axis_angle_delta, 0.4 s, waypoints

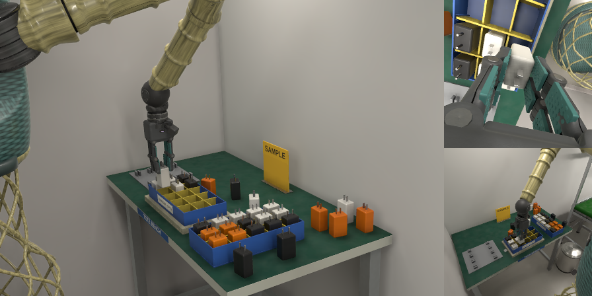R 545 -157 145, 0 0 -100, -94 34 0, 29. Base. Camera -500 -1354 674, 71 64 -29, 66 -75 -5

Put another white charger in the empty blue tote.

position: 0.0 0.0 -2.0; gripper: 1.8
base: 0.0 0.0 0.0
